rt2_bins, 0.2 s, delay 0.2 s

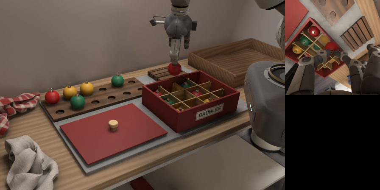R 375 -369 186, 0 -10 -99, -3 -99 10, 8, tips 0 -17 176, 30 109 168, 0 14 178, -30 110 168. Base. Camera 308 712 628, 15 -86 -49, -98 -19 3

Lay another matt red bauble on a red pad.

0 102 112 123 128 128 128 255 128 128 128 128 128 128 128 128 128 128 128 128 128 128 128
